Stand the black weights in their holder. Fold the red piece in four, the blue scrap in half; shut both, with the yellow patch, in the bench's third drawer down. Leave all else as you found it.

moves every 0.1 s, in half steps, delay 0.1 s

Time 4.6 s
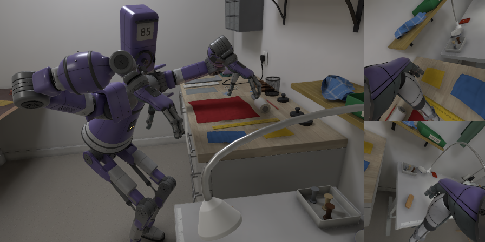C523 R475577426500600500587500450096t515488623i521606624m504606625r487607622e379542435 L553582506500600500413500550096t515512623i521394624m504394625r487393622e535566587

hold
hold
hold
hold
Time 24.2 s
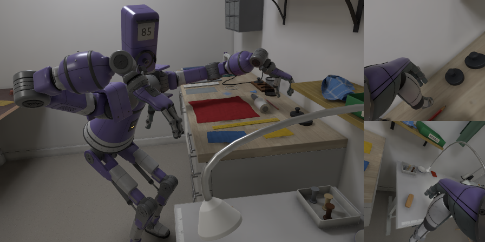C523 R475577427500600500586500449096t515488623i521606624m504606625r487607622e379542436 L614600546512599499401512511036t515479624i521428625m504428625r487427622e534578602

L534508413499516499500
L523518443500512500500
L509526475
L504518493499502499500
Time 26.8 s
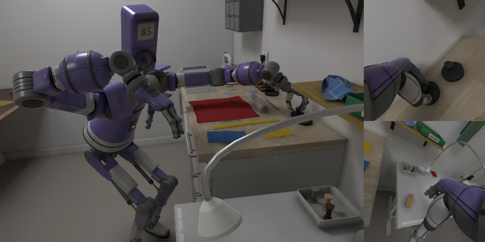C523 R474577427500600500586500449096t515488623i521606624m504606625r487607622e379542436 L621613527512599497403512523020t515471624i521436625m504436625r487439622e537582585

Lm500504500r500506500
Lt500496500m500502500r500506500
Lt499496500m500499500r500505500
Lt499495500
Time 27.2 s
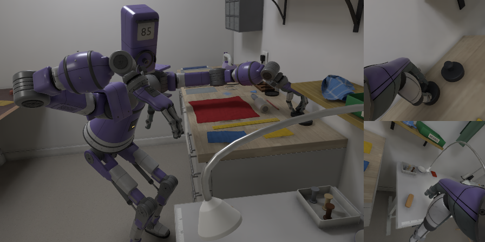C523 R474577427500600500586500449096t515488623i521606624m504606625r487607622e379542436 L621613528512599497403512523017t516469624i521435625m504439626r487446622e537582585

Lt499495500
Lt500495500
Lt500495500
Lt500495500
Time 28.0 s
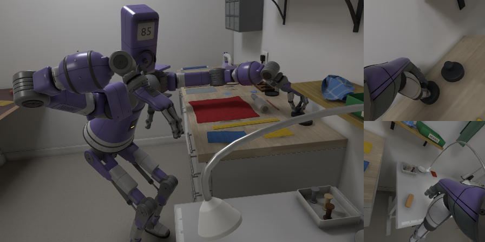C523 R474577427500600500586500449096t515488623i521606624m504606625r487607622e379542436 L621613528512599497403512523010t515460625i521434626m504437626r487448622e537582585

Lt501488496i500508498
Lt501489496m501505498
Li499507498
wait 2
L500486500
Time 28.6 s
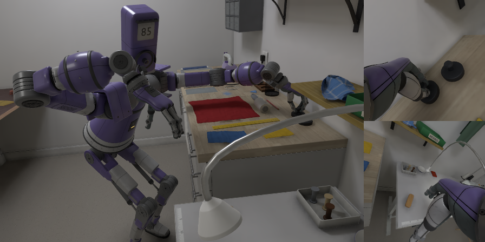C523 R474577427500600500586500449096t515488623i521606624m504606625r487607622e379542436 L621613528512599497403512523007t516459624i521436625m504438625r487442622e537582585

L500468500
L500442500
L497428506e500462494
L486440532500494500500e496470525
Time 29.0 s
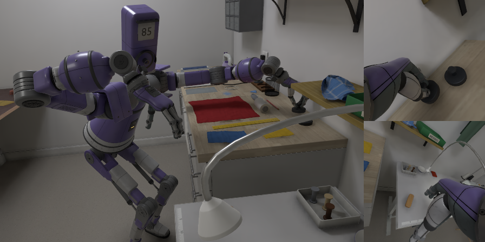C523 R475577427500600500586500449096t515488623i521606624m504606625r487607622e379542436 L621605528511599497403512523007t516459624i521436625m504438625r487442622e538580584

L477462563500490500500e491486563
L471484583500490500500
L466494590500488500500
L465498591500488500500
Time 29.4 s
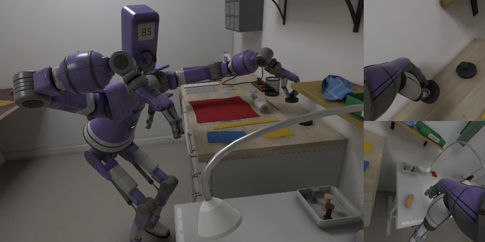C523 R475577427500600500586500449096t515488623i521606624m504606625r487607622e379542436 L616599542512599498402512517007t516459624i521436625m504438625r487442622e536576596

L465498594500488500500
L466498590500488500500
L465498591500488500500
L465498591500488503500t499491497
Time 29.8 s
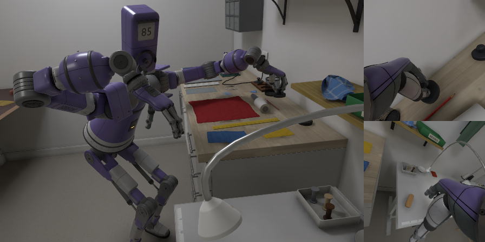C523 R475577427500600500586500449096t515488623i521606624m504606625r487607622e379542436 L608599562513599499401513507007t516459624i521436625m504438625r487442622e530579614

L466498590500488503500
L469498590500488500500
L468498591500488500500
L469498595501488501500
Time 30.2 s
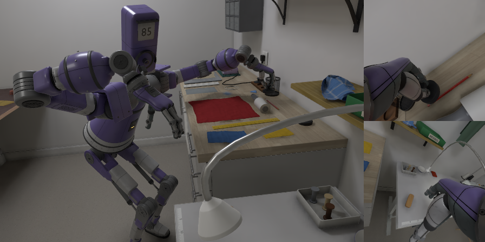C523 R475577427500600500586500449096t515488623i521606624m504606625r487607622e379542436 L601599582513599500401513498007t516459624i521436625m504438625r487442622e520579629

L472496593501488501500
L476498594500486500500
L482498594500488500500
L494498596500488500500
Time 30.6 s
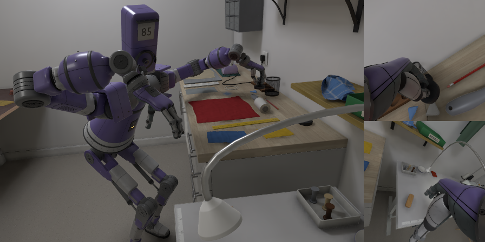C523 R475577427500600500586500449096t515488623i521606624m504606625r487607622e379542436 L595599603513599501401513488007t516459624i521436625m504438625r487442622e509579640

L507498592501488501500
L523498591501486501500
L535498590500486500500
L547498585500488500500
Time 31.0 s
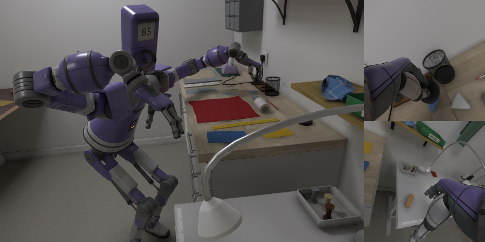C523 R475577427500600500586500449096t515488623i521606624m504606625r487607622e379542436 L598599623511599503403512479007t515459624i521436625m504438625r487442622e503578644

L551498581501488499500
L556496577501488499500
Re500500500 L556500574501488499500e546492462
L548516559501490499500
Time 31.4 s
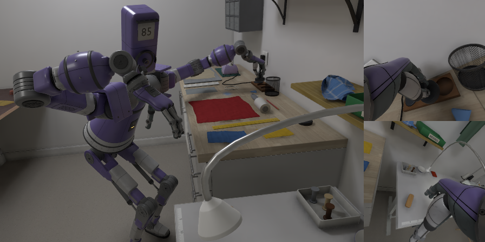C523 R475577427500600500586500449096t515488623i521606624m504606625r487607622e379542436 L610599641511599503405511471007t515459624i521436625m504438625r487442622e509579639

L533528541503492497500
L515538519
L505534506
L500518500
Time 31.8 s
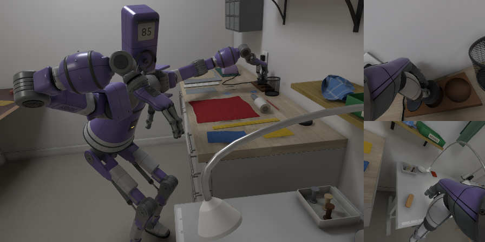C523 R475577427500600500586500449096t515488623i521606624m504606625r487607622e379542436 L616606649511599504407512466007t515459624i521436625m504438625r487442622e515579634

hold
hold
hold
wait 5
L499506499
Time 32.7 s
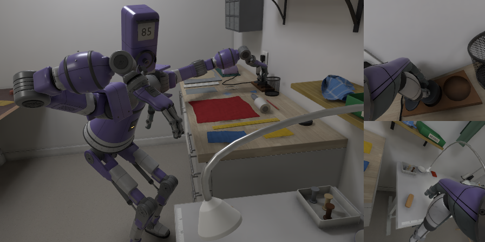C523 R475577427500600500586500449096t515488623i521606624m504606625r487607622e379542436 L616607649511599505407512466007t515459624i521437625m504438625r487442622e514579635

L499516499499500499500
L500520500
L500516500
L500508500
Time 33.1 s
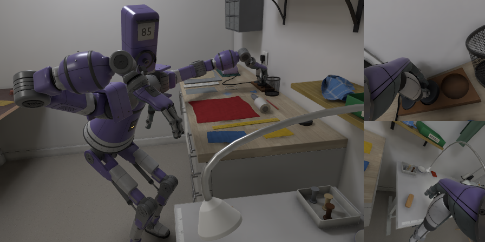C523 R475577427500600500586500449096t515488623i521606624m504606625r487607622e379542436 L616611648512599504407512466007t515459624i521436625m504438625r487442622e513580636

hold
Lt501490497
hold
L500502500t501493498i500505499m500504499
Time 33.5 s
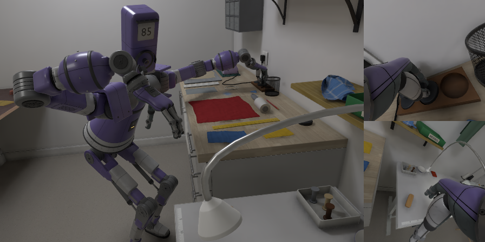C523 R475577427500600500586500449096t515488623i521606624m504606625r487607622e379542436 L616611648512599504407512466007t516459624i521436625m504438625r487442622e513580636

Lt500498499i500502499m500501499
Lt500501500i500500499m500499500
Lt499502500i500499500r500498500
L499502501t499503500i500499500m500498500r500497500
Lt499504500i500498500m500498500r500496500
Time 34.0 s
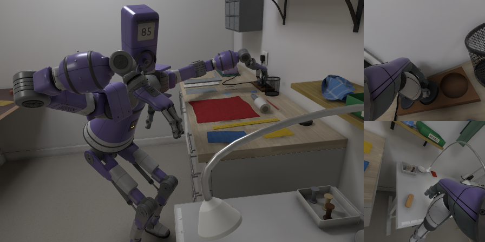C523 R475577427500600500586500449096t515488623i521606624m504606625r487607622e379542436 L616612648512599504407512466009t516459624i521434625m504437625r487442622e513580636

Lt499509501i499495500m500494500r500493500
Lt499520501i499488500m500489500r500489500
Lt499523500i500491500m500491500r500489500
Lt500522499i500496500m500497500
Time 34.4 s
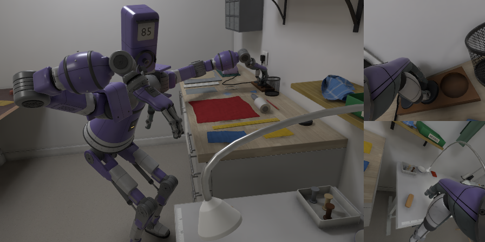C523 R475577427500600500586500449096t515488623i521606624m504606625r487607622e379542436 L615612648512599504407513466021t515466624i521428625m504431625r487434622e513580636

Lt500511499i500502500
Lt500499500i500504500
Lt500494501
Lt500494501i500502500
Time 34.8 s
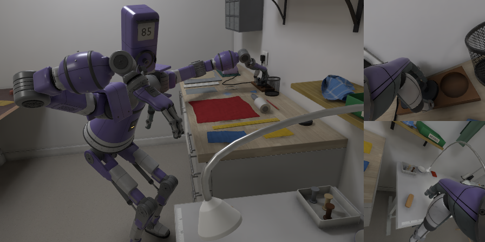C523 R475577427500600500586500449096t515488623i521606624m504606625r487607622e379542436 L615612649512599504407512466043t515485623i521426625m504428625r487427622e513580636

hold
Lt500498500
L500496500
L500484500
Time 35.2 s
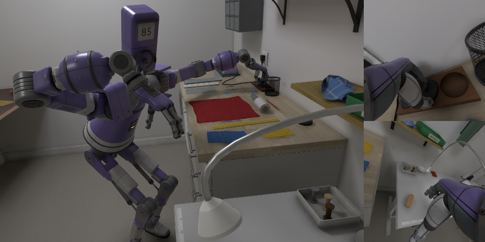C523 R475577427500600500586500449096t515488623i521606624m504606625r487607622e379542436 L615612649512599504407513466037t515479624i521428625m504428625r487427622e513580636

L500468497
L489448488500502500500
L474440475500504500500
L455460455500508500500
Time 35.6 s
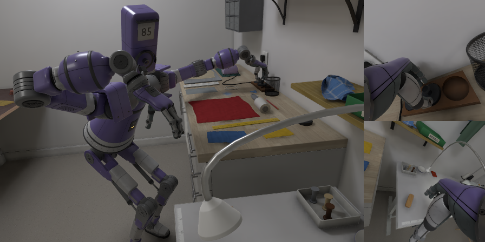C523 R475577427500600500586500449096t515488623i521606624m504606625r487607622e379542436 L614605647512599504406512467036t515479624i521428625m504428625r487427622e513579636

L437486436500512500500
L430500423500514500500
L437502416499514501500
L450502407499514501500
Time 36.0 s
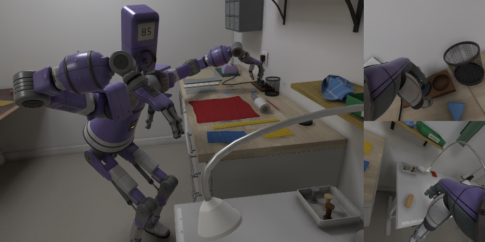C523 R475577427500600500586500449096t515488623i521606624m504606625r487607622e379542436 L602600635513599504404514474036t515479624i521428625m504428625r487427622e503579644

L466502400499514501500
L483502395499514501500
L498502392499516501500
L507502394499514501500
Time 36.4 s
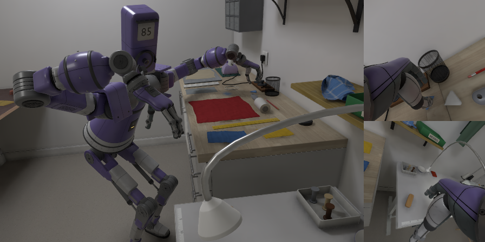C523 R474577427500600500586500449096t515488623i521606624m504606625r487607622e379542436 L595600614514599502402514484036t515479624i521428625m504428625r487427622e502578645

L514500396500514500500
Re500500500 L519500397500514500500e551500458
L522500397500512500500
L524498397499512499500
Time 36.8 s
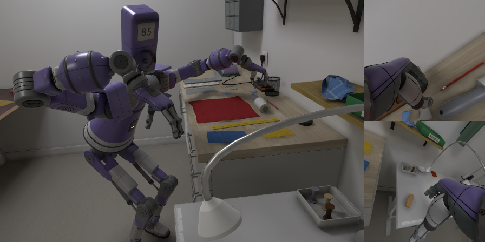C523 R475577427500600500586500449096t515488623i521606624m504606625r487607622e379542436 L597600591513599501401513495036t515479624i521428625m504428625r487427622e512579637

L526502399499514499500
L527500400499514499500
L530500398499514499500
L531500402501512499500
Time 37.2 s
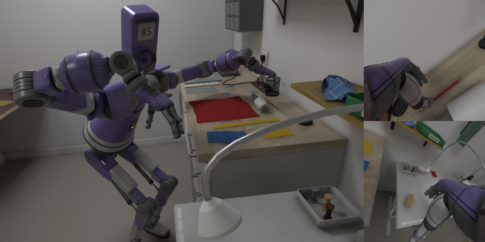C523 R475577427500600500586500449096t515488623i521606624m504606625r487607622e379542436 L603600568514599499401514504036t515479624i521428625m504428625r487427622e524580624

L530502400501514499500e541494423
L529500399499514499500e533492425
L530498400499512499500e528492422
L530500398500512497500
